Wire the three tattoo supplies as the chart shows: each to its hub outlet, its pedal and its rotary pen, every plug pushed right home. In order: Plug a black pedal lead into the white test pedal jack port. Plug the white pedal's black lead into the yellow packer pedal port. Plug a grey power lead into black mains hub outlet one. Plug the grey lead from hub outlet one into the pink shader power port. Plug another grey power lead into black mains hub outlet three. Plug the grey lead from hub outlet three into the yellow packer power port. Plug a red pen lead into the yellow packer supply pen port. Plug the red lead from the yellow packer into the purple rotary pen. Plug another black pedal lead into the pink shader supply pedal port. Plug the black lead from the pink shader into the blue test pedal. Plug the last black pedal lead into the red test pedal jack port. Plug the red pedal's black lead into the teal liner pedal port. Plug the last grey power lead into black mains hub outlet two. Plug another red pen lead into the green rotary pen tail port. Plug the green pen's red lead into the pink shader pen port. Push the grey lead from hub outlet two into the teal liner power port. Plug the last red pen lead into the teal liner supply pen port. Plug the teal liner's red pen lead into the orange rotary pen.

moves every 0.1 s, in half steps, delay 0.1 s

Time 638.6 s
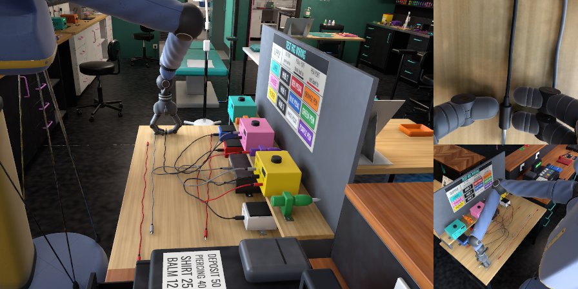C525 R444675642500600500401500490011t500482658i515516660m485516660e474531555

Ri500495500m500495500
R497498500t500498500i500495500m500501500
Ri500495500m500501500
Rt500498500i500495500
Ri500495500
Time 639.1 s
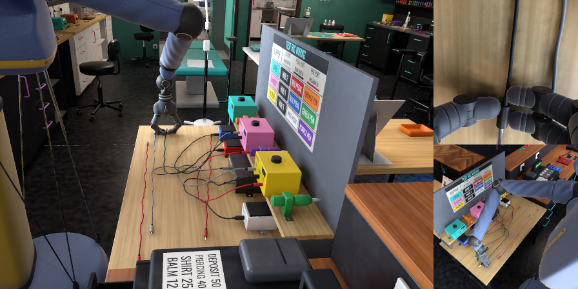C525 R444675642500600500401500490007t500481658i515508660m485514660e474531555

Ri500495500
Rt500505498i500498498m500497498
Ri500498498m500497499
R499496501
R499488501m500497499
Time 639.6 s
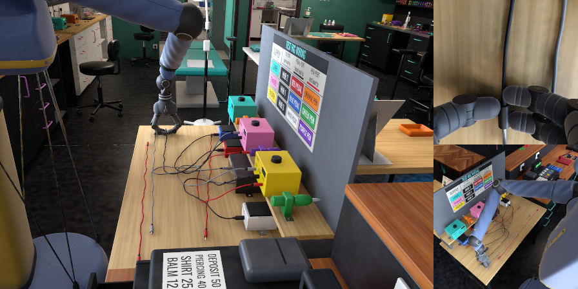C525 R444675642500600500401500490004t500483658i515507660m485514660e474531555

R499476501500504500500
R500462500500510500500t500504499i500497498m500496499
R503452500500518500500t500505498
R506444500500528500500i500496498m500496498
R507440498500534500500t500506498m500495498
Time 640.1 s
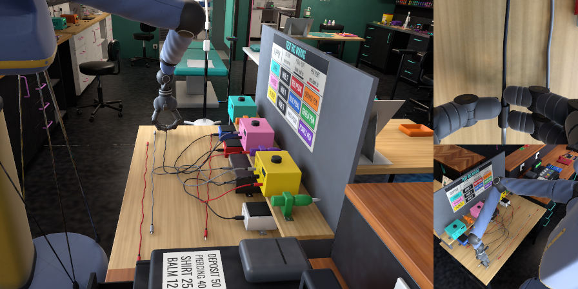C525 R445665642500600501400500503004t500484658i515507660m485513660e476527551

R508438500500538500500t500506497i500495497m500495497e510472484
R511438500500538500500t500507497i500494497m500494497
R514442500500536500500i500493496
R518448498500538500500
R524452498500538500500t500508496m500493497
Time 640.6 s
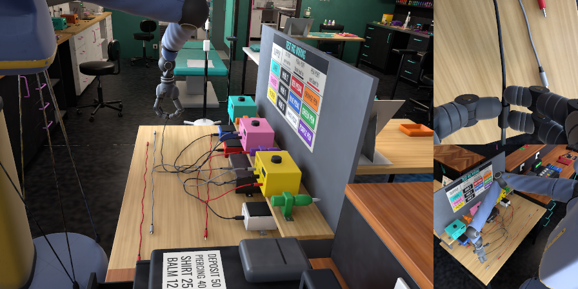C525 R449651641501600501406500534003t500484659i515507661m485513660e479520546

R530456498501536499500
R537464497501536499500t500509495i500492495m500492496
R540468497500538500500
R545474496500538500500t500510494i500491495m500491495
R551478496500538500500e504488482
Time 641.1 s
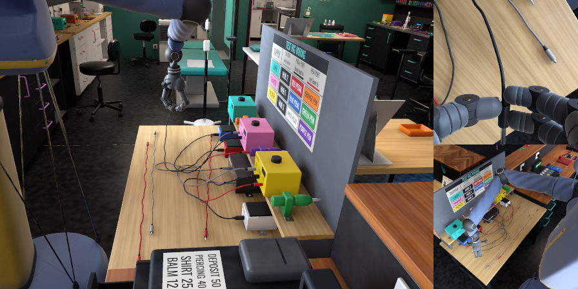C525 R459641640501600502423500564003t500484659i515507661m485513661e480517540

R555482495501536499500
R556482493500536497500t500512493i500490494m500490494
R556482493500538497500i500489494
R558482495501538499500t500513493e504478493
R556484493501536499500i500489493m500489494e506460500
